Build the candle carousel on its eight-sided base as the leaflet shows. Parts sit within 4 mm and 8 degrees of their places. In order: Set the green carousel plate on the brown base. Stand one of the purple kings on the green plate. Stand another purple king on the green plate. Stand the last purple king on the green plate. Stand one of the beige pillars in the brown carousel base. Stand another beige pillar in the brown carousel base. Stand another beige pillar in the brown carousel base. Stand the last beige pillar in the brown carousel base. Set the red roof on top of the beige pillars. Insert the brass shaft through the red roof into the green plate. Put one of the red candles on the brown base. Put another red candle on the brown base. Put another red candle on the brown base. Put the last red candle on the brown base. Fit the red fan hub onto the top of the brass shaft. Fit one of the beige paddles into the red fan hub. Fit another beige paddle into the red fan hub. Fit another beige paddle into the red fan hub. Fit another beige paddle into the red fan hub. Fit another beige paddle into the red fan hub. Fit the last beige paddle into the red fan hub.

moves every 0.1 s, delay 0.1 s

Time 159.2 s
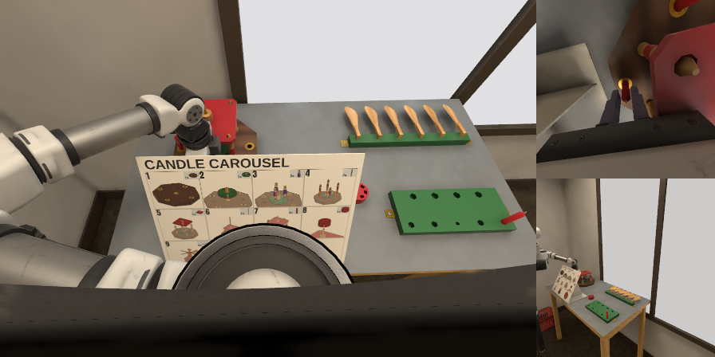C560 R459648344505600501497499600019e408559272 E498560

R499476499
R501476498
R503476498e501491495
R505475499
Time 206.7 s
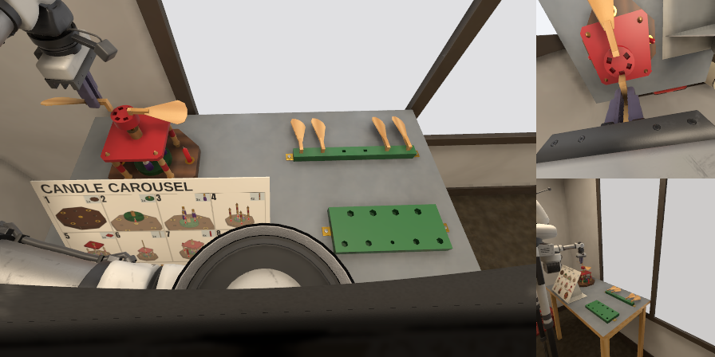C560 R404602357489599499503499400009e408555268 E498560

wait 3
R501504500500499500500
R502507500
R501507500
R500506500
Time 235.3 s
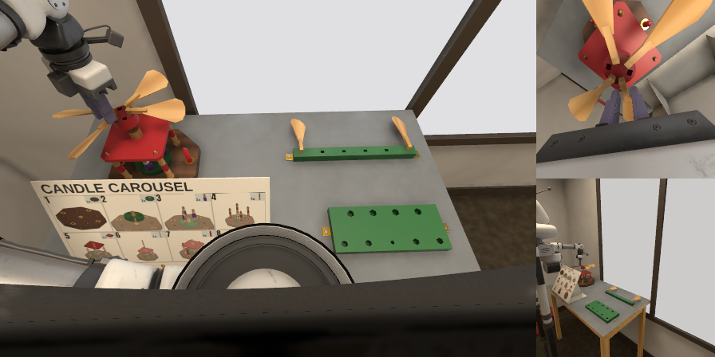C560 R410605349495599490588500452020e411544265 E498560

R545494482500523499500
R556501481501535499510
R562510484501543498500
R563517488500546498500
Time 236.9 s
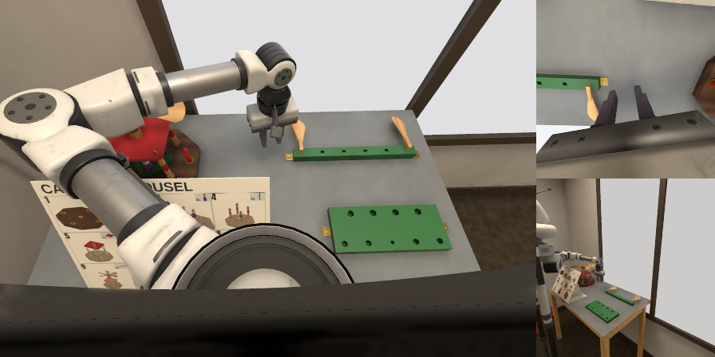C560 R502638359500600500403500477030e424566308 E498560

R543516526500516500500
R535513520501506500500
R523511514
R513510508
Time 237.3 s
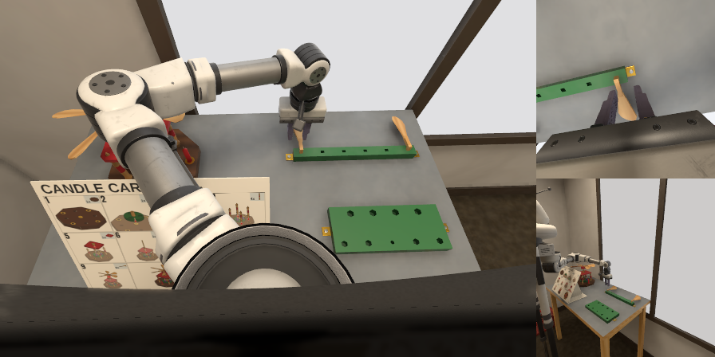C560 R519645369499600500400499498030e440571324 E498560

R505506504
hold
hold
hold
hold
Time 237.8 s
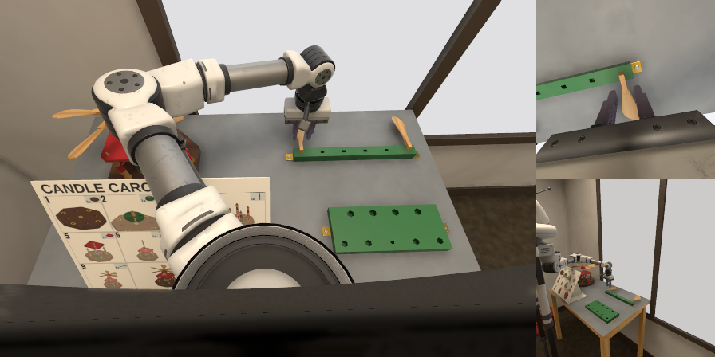C560 R521647370500600500400500497030e443573327 E498560

R501511501
R502521502
R501525501
R500521501500500499470
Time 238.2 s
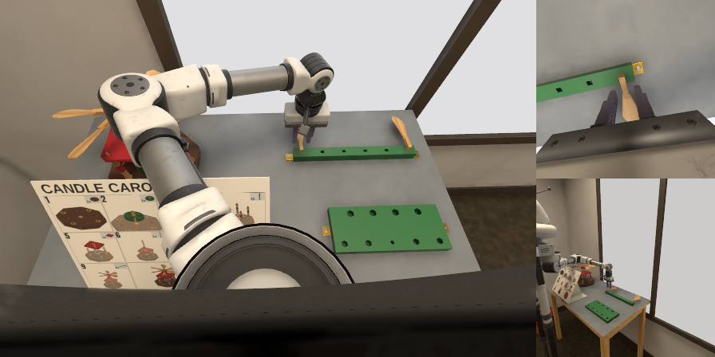C560 R521653371499600500400499497030e444575327 E498560

R500513500
hold
hold
hold
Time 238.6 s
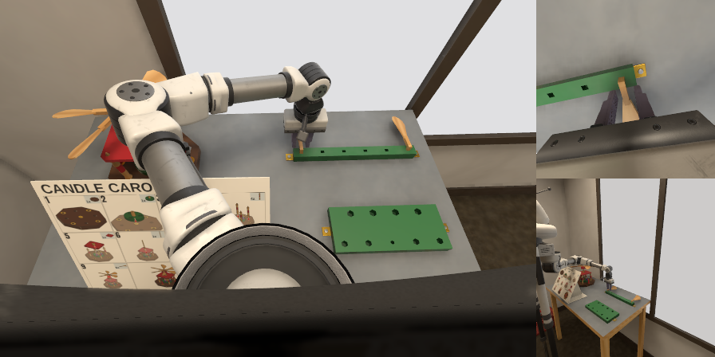C560 R522657371500600500400500497028e444578327 E498560

hold
hold
hold
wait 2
R500490500
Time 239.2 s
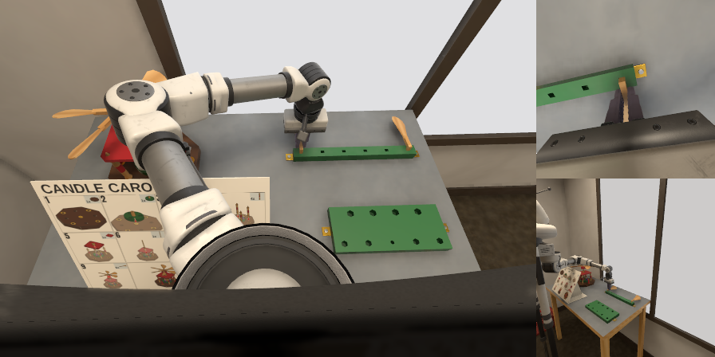C560 R522657371500600500400500497009e444578327 E498560

R499478500
R498469500e496486498
R496464499
R489454498500498500500
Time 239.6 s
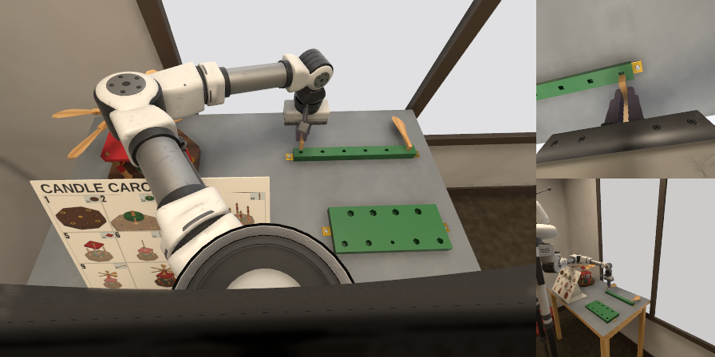C560 R521648371500600500400500497009e443574327 E498560

R480445498500496501500
R470443497500493501500
R462447496500492500500
R454453496501492500500
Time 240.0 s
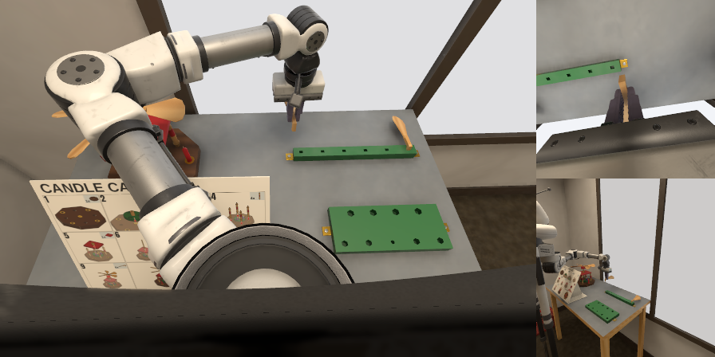C560 R511625370500600501401500490009e437562321 E498560

R449458497501492500500
R445463498500492501500
R442467500500491501500
R440471501500491501500
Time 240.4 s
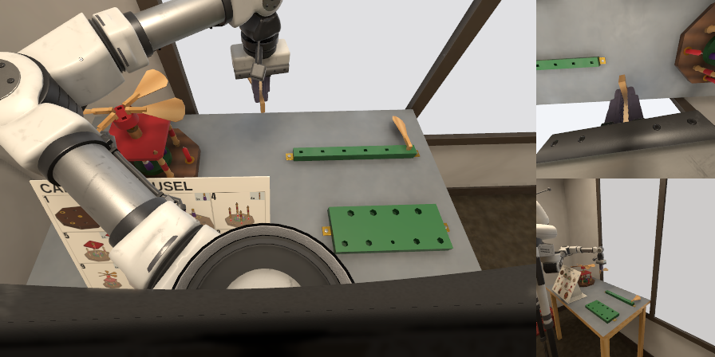C560 R489608369499600502402500478009e426553307 E498560

R438474502501492501500
R437477502501492500500
R436480503501491500500
R435482503500491501500
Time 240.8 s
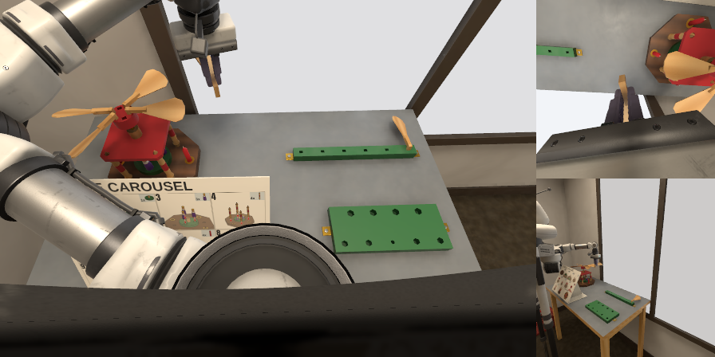C560 R463597370499600503406500466009e418550293 E498560

R435485502500492502500
R434490501501492501500
R434495499501492501500
R435502497501492501500
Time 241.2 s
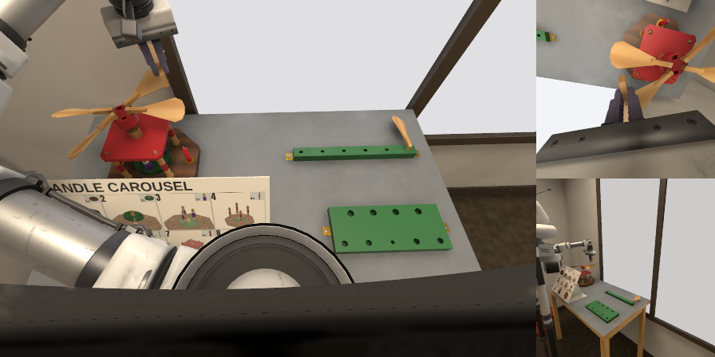C560 R435592371498600503411500455009e414549284 E498560

R439508495501493501500
R451515493
R464519493500498501500
R478519495
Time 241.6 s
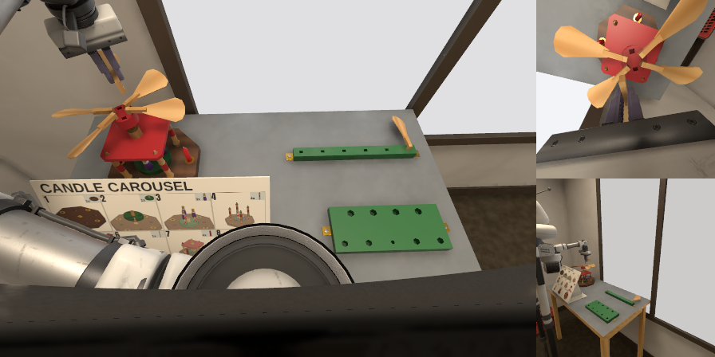C560 R412596368497600504415500448009e411552278 E498560

R489516496
R497509498
hold
R500500500
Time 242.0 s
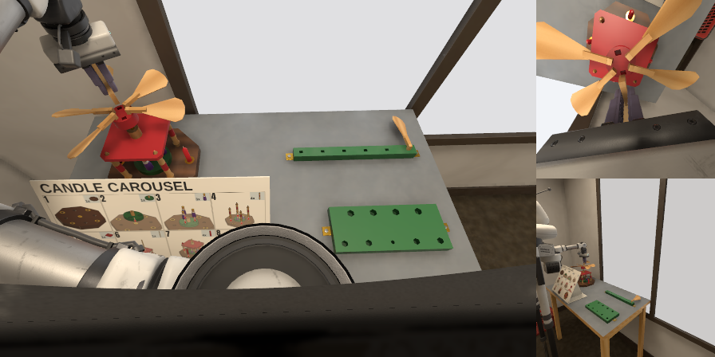C560 R408602367496600504415499447009e410555275 E498560

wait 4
R500502498
R500505496
R500506497
R500505499
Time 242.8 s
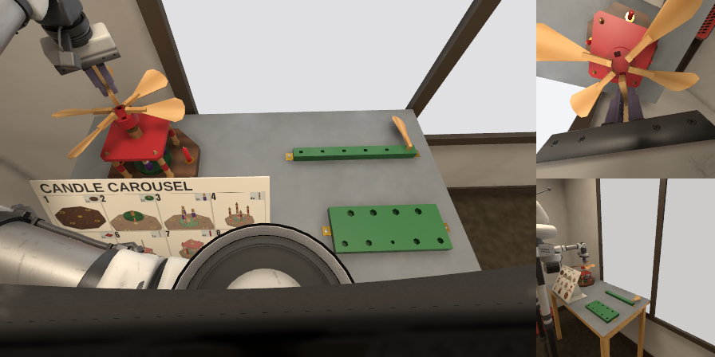C560 R408603366496600504415499447009e409555275 E498560

R500505500
R500506500
R500509500
R500511500
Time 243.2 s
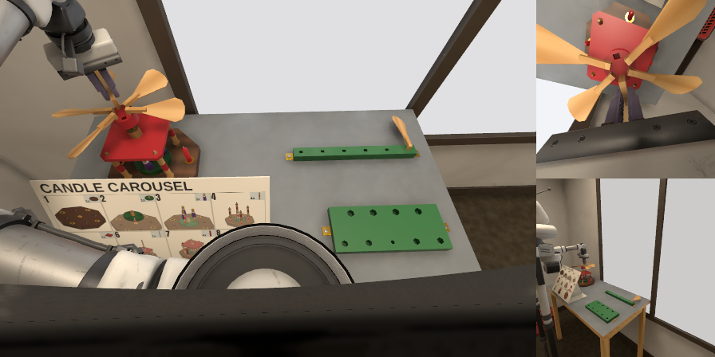C560 R408605366496600504415499447009e409557274 E498560

R500508500
hold
R500501500
hold
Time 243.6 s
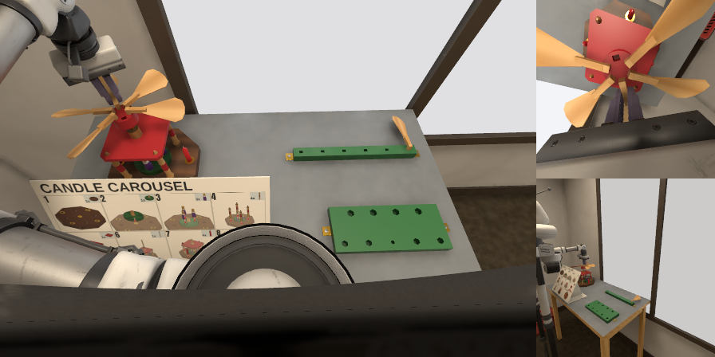C560 R408608366496600504415499447009e409558274 E498560

hold
hold
R500499500500500500511
hold
hold
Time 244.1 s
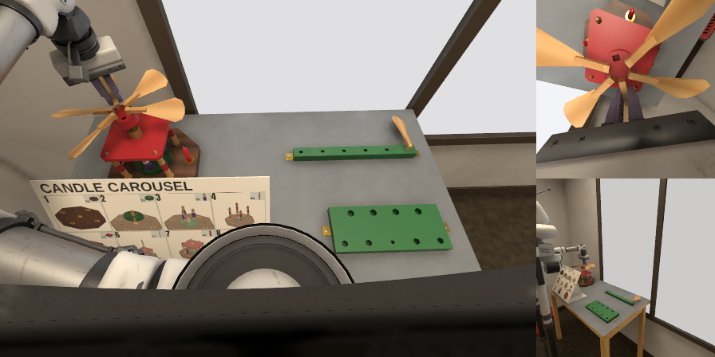C560 R408608366496600504415499447009e409558274 E498560

hold
hold
hold
hold
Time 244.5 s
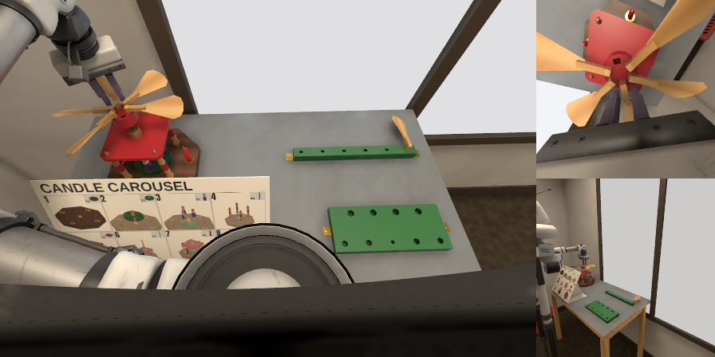C560 R408608366496600504415499447020e409558274 E498560

hold
hold
hold
R502491500
R506481501
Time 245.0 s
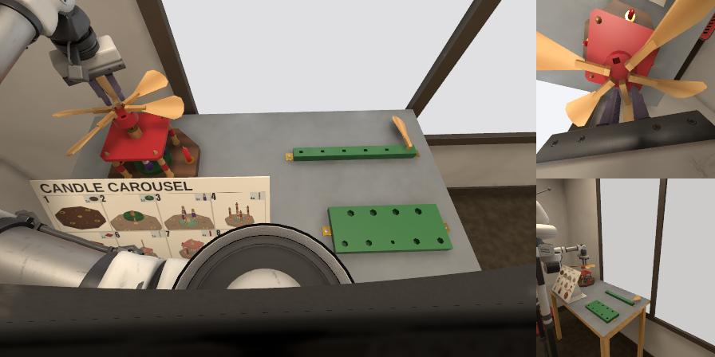C560 R408608366496600504415499447020e409558274 E498560

R520474504
R536474508500501500500
R552483511500503500500
R561492513500505500510
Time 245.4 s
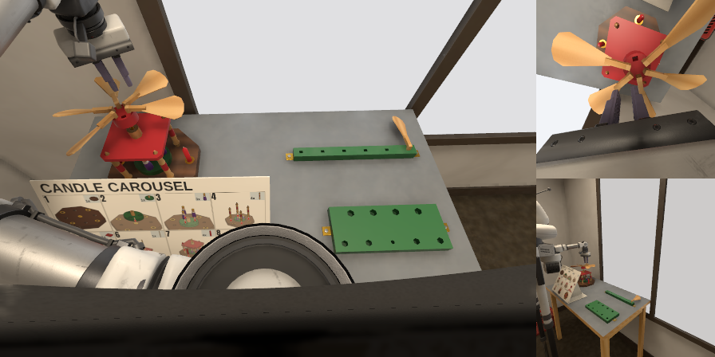C560 R419598368496600504414499448020e410553276 E498560

R566501513499506499500
R566505512499506499500
R566509511499506499500
R566512509500506499500
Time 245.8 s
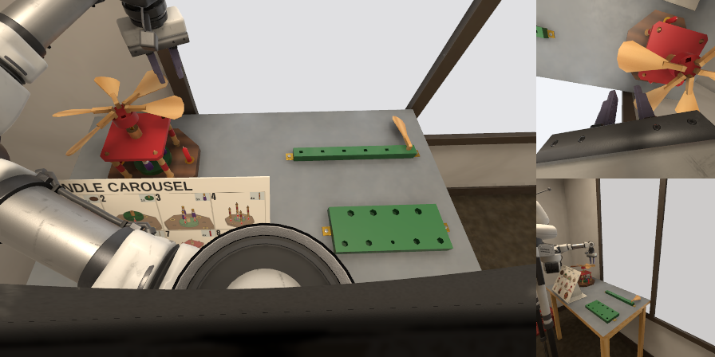C560 R446598373497600503410499456030e414551286 E498560

R566515508500506499500
R565516507500506499500
R565516507499506499500
R564517506499506499500
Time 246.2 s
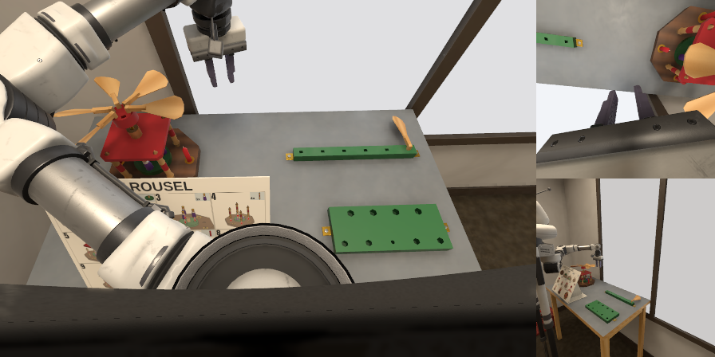C560 R470603376498600503407499463030e421552300 E498560

R564518505500506499500
R564518504500506499500
R564519504500506500500
R565519503500506500500
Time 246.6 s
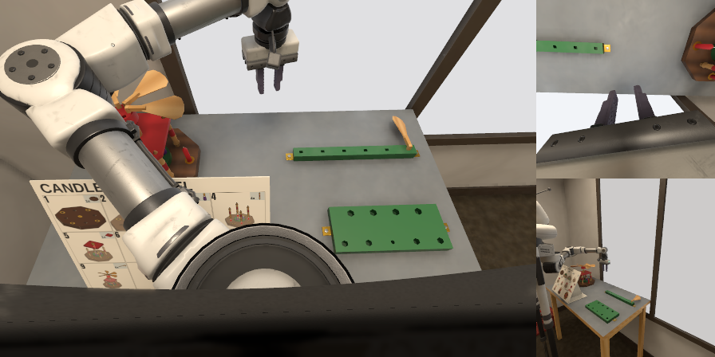C560 R500612378499600502404499472030e432554315 E498560

R565519502500506499500
R564519502500506499500
R564520501500506499500
R565519500500507499500
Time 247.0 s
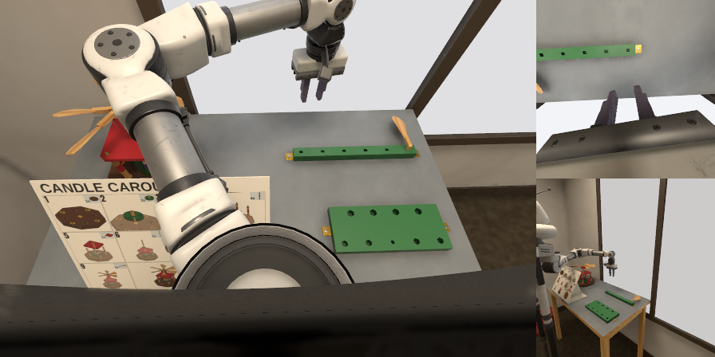C560 R528620379499600501402499480030e449558329 E498560

R564519499500506500500
R564519498500506500500
R564519497499506499500
R565518497500506499500
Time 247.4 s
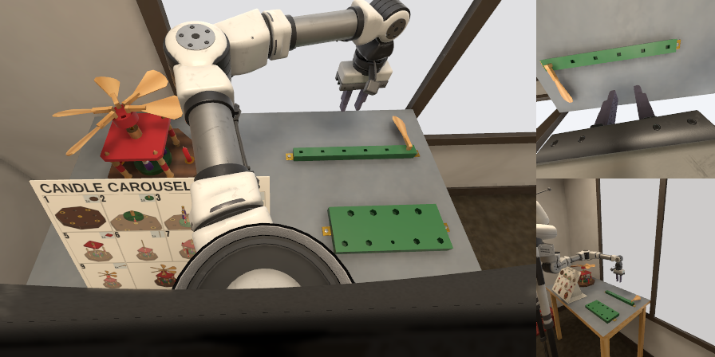C560 R554628378499600501401499489030e470562339 E498560

R565518496500505499500
R564518494500504499500
R562518493500503499500
R559518493
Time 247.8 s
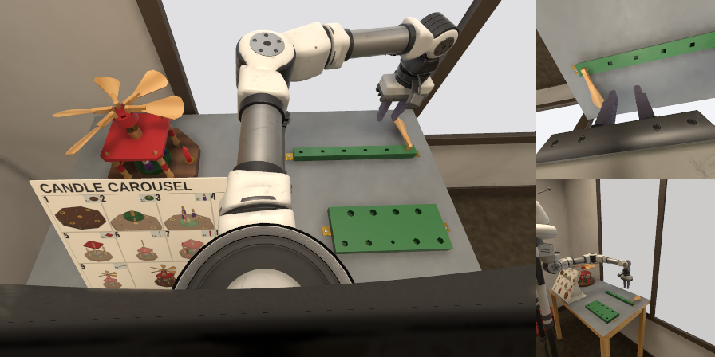C560 R581636376500600499400500496030e495568343 E498560

R550518494
R539516495
R524515497
R514513498
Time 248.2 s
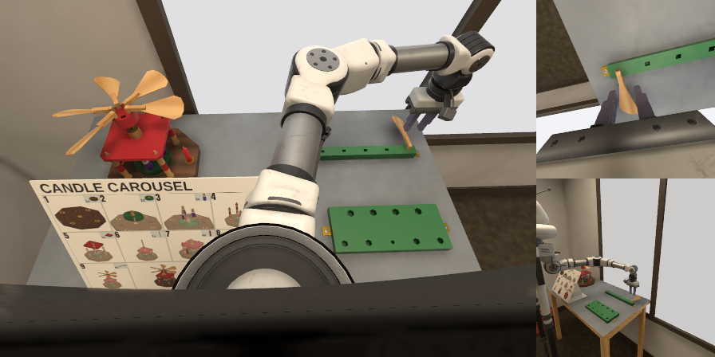C560 R601644373499600499400499497030e516573341 E498560

hold
R501503500
hold
R500500500
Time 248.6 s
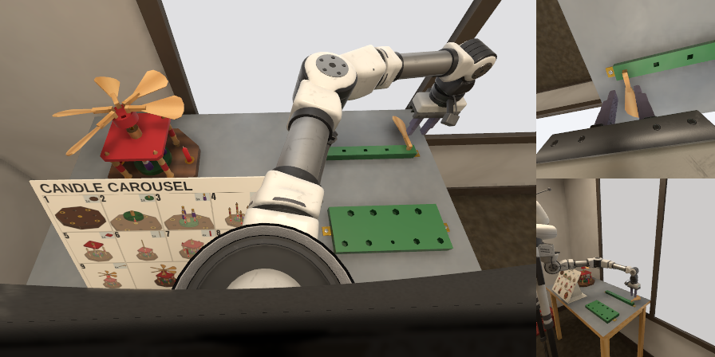C560 R603647373500600500400500497030e519575340 E498560

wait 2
R498506500
R496514500
R497520500500501500500
R499521501
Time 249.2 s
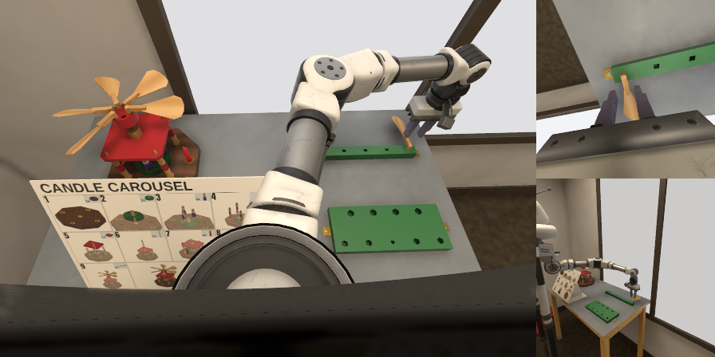C560 R602650373500600500400500497030e519576340 E498560

R500519500
R500514500500500500470
R500507500
R500503500
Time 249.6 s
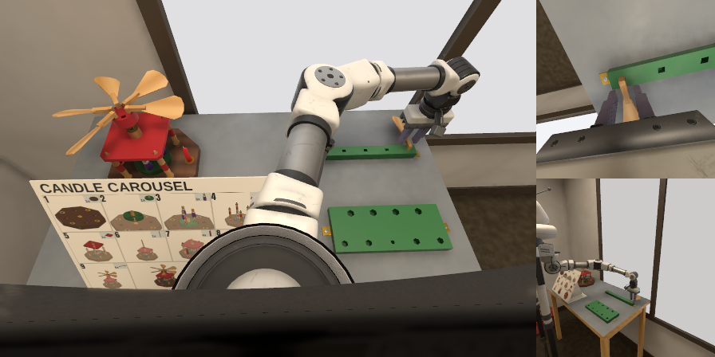C560 R602657373500600500400500498030e519580340 E498560

hold
hold
hold
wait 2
R500489500
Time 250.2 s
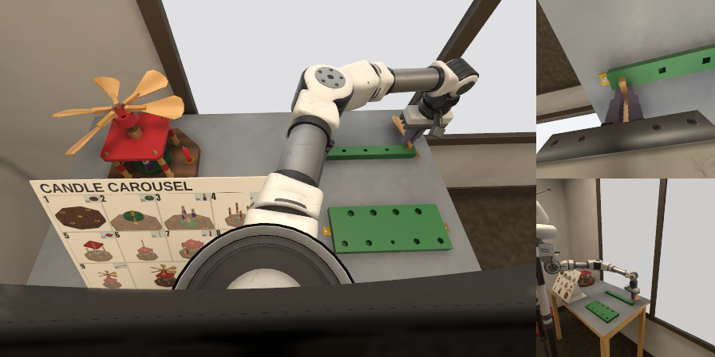C560 R602658373500600500400500498009e519581340 E498560

R499479499
R494474499
R487476498
R471477498
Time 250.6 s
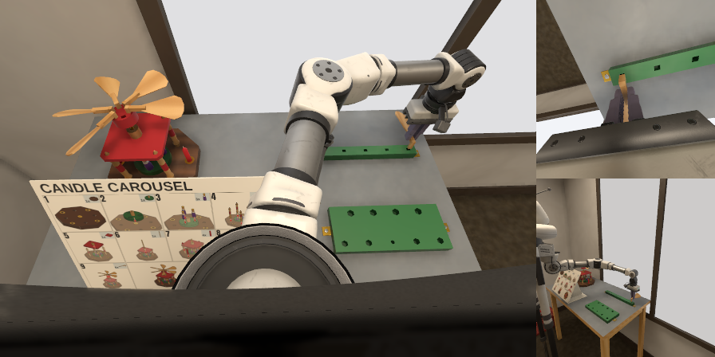C560 R601651373500600500400500498009e517577341 E498560

R455477496
R443475494500499500500e440488506
R439474493499497501500e438486501
R437473492499488501500
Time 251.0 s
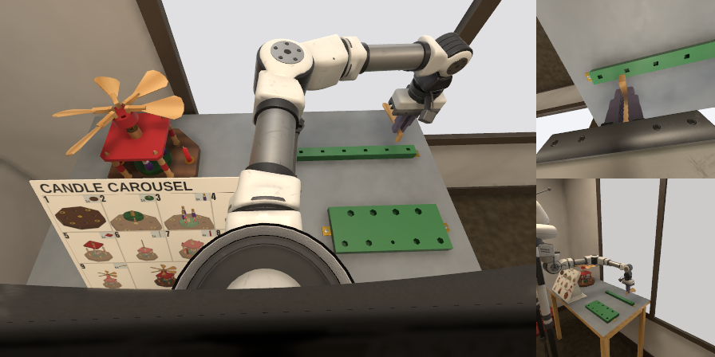C560 R585641371501600501400501497009e499571343 E498560

R437472491500477501500
R437472491500465501500
R437472491500456501500
R437472491501451500500
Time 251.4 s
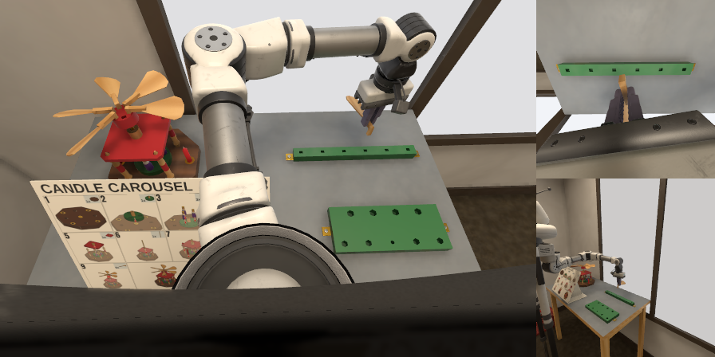C560 R562630368500600501403500475009e473563340 E498560

R436472490501450501500
R436473490500450501500
R436474491500450501500
R436474491500449501500
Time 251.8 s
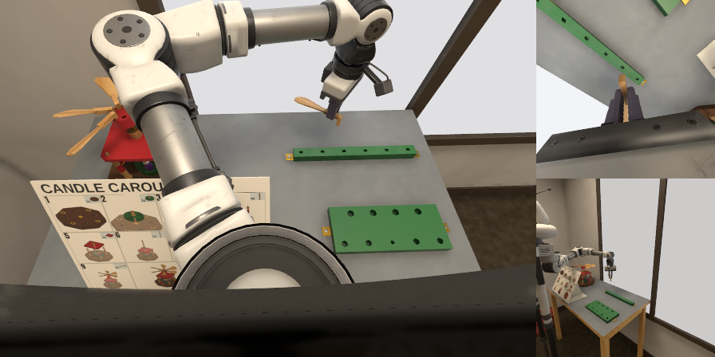C560 R532617364498600502449500414009e450553329 E498560

R436475491500449501500
R436476491500450501500
R436477491499451501500
R436478491499451501500e468495457
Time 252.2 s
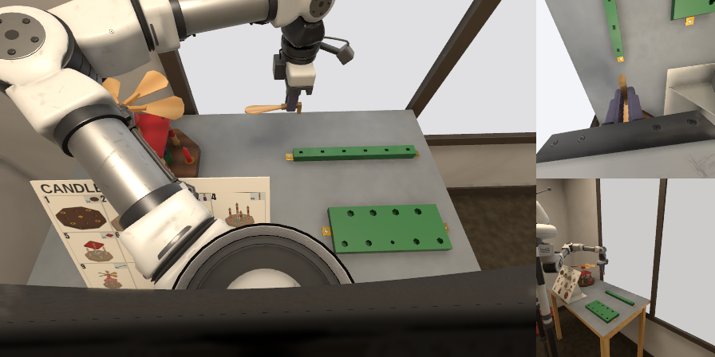C560 R506607361496600500519500402009e433544311 E498560

R435479491499451501500e470503458
R435482491499451501500e475499457
R434483492498451501500
R435484492498451501500
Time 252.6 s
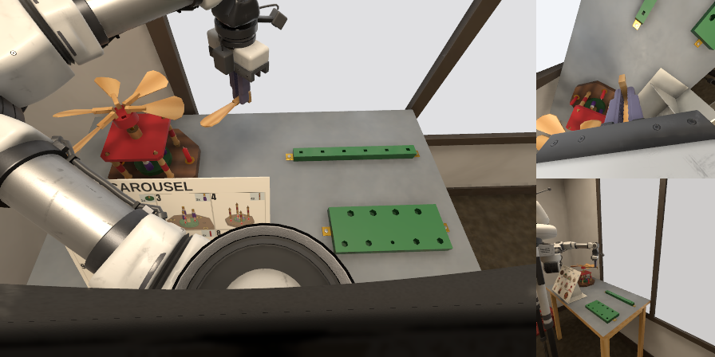C560 R482599357497600496573499432009e420543292 E498560

R434487492498451501500
R433491492498451501500
R433495492499452501500
R435501493499459500500
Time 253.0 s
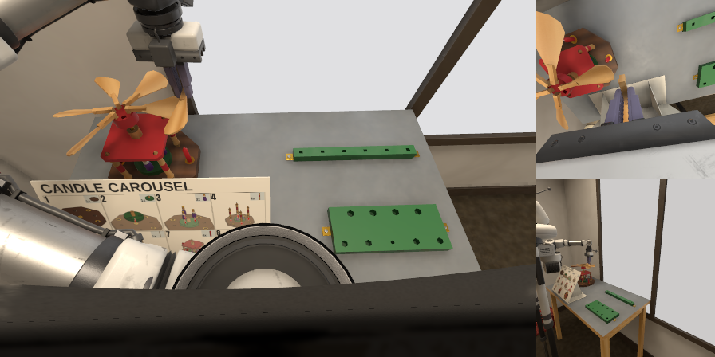C560 R451592354501600491600499505009e415538276 E498560

R439507493499468500500
R449514494500480500500
R461518495500491501500
R475518497
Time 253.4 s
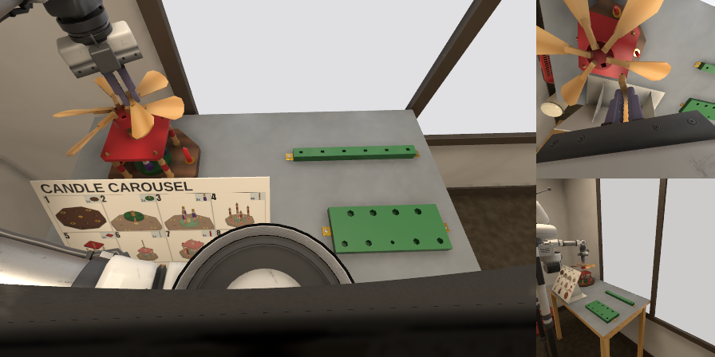C560 R426595351506599491586499551009e413539266 E498560

R487515498
R495509499
R499503499
R500500500
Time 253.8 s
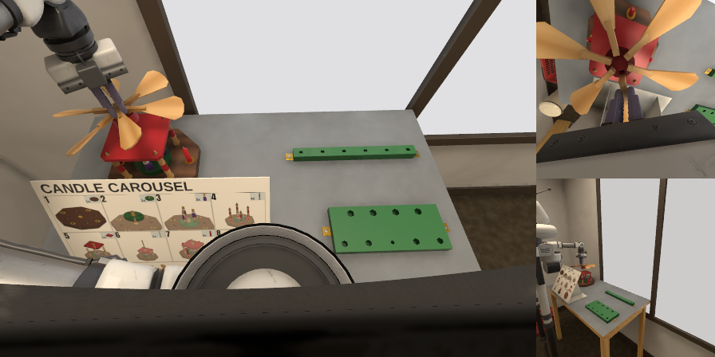C560 R419601349506599491585500553009e411542264 E498560

hold
hold
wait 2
R499503501
R499506503
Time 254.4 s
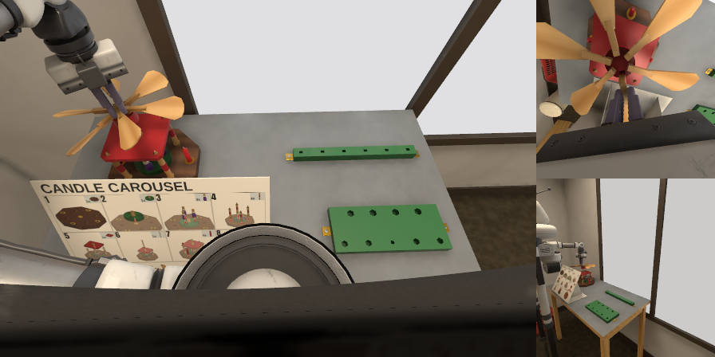C560 R418601350506599491585500553009e411542264 E498560

R499506503
R500505501
R500505499
R500506499
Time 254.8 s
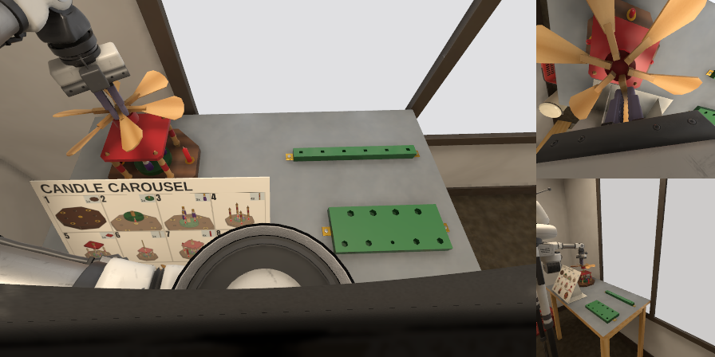C560 R418603350506599491585500553009e411543265 E498560

R500509500
R500511499500501500500
R500508499502501501500
R500503499503500502500
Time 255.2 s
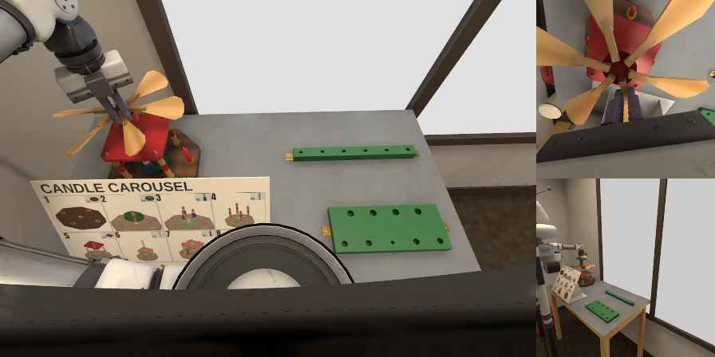C560 R418608350506599491585500552009e411545265 E498560

R501501499504500502500
R501501499503500502500
R501500499502500501500
R500500499
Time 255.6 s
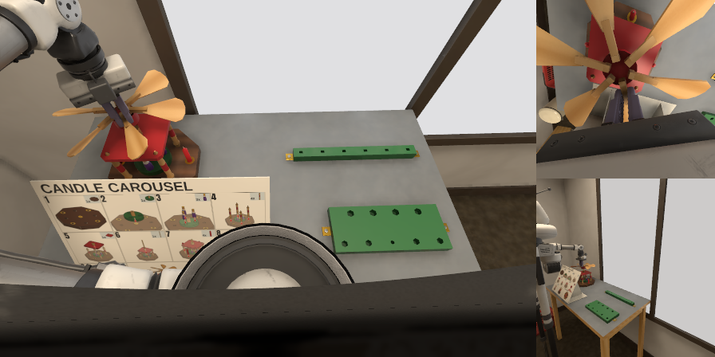C560 R419608350503600496585500552009e410545262 E498560

hold
hold
R500500500500500500511
hold
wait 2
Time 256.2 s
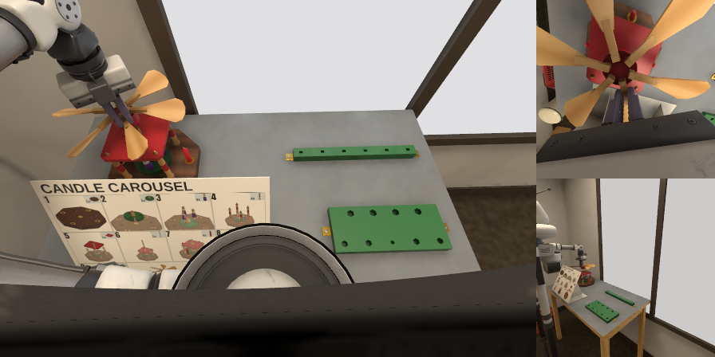C560 R419608349503600496585499552009e410545261 E498560

hold
hold
R500492500
R498485502501500501500
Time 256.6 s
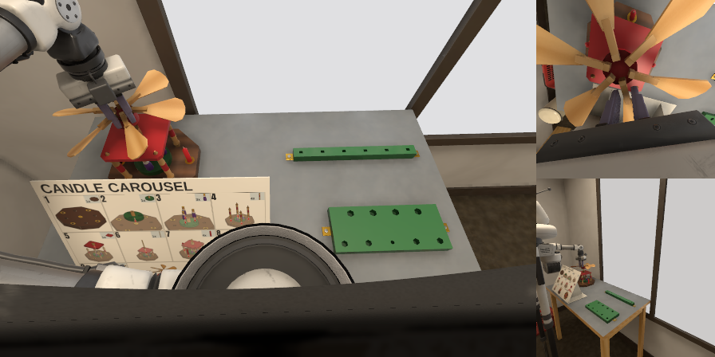C560 R419608349503600496585499552020e410545261 E498560

R493478509504500503500
R489474518507500505500e500501503
R486469525510500506500e499505506
R485467528512500507540e501499506
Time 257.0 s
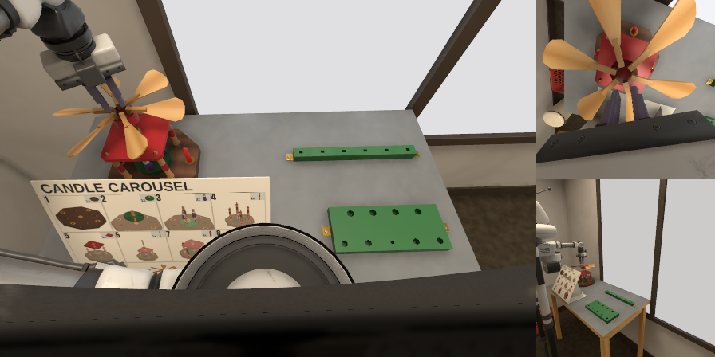C560 R415598355498600504585500552020e411543262 E498560

R486469525511500507540
R489474521508500506540
R491482515504500503540
R494489510502500501540
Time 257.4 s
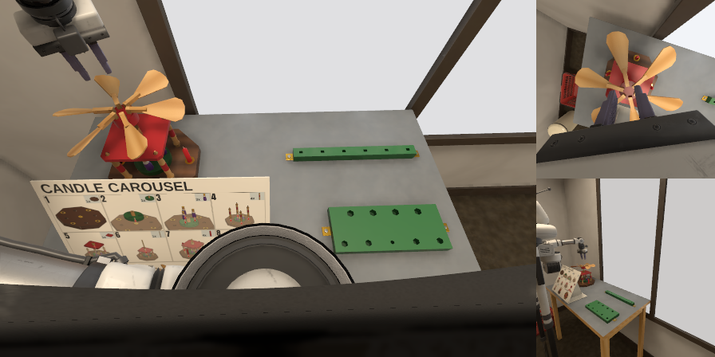C560 R410587364490598516585500553031e412541265 E498560

R497494504501500500540
R500498501500501500540
R500500500500500500540
R500501500500500500540
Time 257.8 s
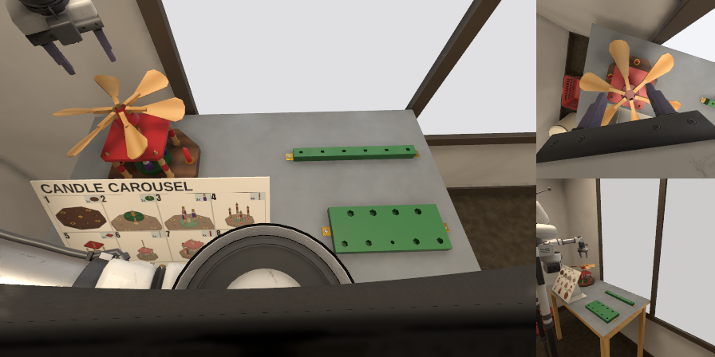C560 R409584366489598518585500552075e412540266 E498560

R500500500500500500528
hold
R500500500
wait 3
R503506495
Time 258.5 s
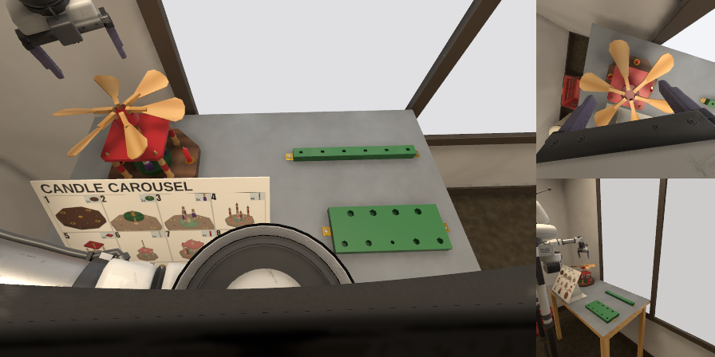C560 R408584366489598518585500552110e412540266 E498560

R507513489499500500460
R512522480494500497460
R515528473490500493460
R516529472488500492500
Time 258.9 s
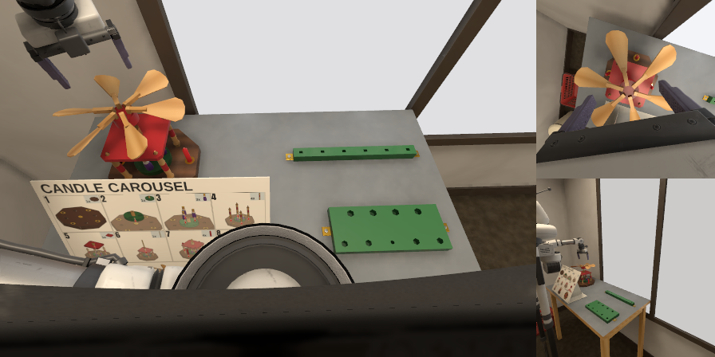C560 R411589362491598515585501552110e412541264 E498560

R514525475489500493460
R511518481493500496460
R507512488497500498460
R503507494499500500460
